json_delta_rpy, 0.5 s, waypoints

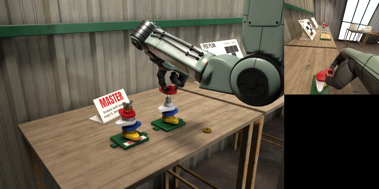R 476 -52 184, 42 -10 -90, -20 -98 2, 16, tips 20 32 148, 20 81 150, 8 54 76, -13 52 68. Base. Camera -238 414 427, 86 -42 -31, -44 -90 -3

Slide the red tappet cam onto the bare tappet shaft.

{"arm": {"position": {"x": -7.8, "y": -4.6, "z": -4.9}, "rotation": {"roll": -0.4, "pitch": 0.9, "yaw": -4.5}, "grip": 0.01, "thumb": {"thumb_x": 1.0, "thumb_y": 16.5, "thumb_z": -4.0}, "index": {"index_x": 2.9, "index_y": -19.1, "index_z": -5.2}, "middle": {"middle_x": 0.0, "middle_y": -0.8, "middle_z": 0.7}, "ring": {"ring_x": 0.0, "ring_y": 0.1, "ring_z": 0.0}}, "base": {"forward": 0.1, "left": 0.0, "turn_left": 0.0}}
